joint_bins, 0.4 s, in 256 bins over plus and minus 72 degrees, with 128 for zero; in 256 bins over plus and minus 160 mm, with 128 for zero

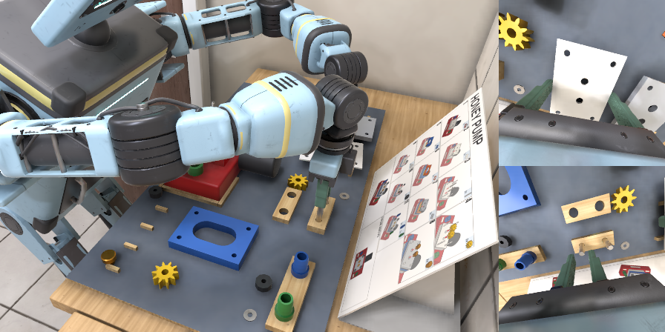R joints 132 -1 -104 54 -70 87 -128, 598 10 93, 0 0 -100, -1 100 0, 25. L joints 131 39 -105 88 100 -84 56, 569 239 46, 1 1 -100, -16 99 1, 103. Torso joints 396. Base. Camera 685 -585 626, -30 73 -62, 92 39 1

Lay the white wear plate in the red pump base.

128 128 128 128 128 128 128 58 139 131 132 140 136 118 102 229 128 128 128 128
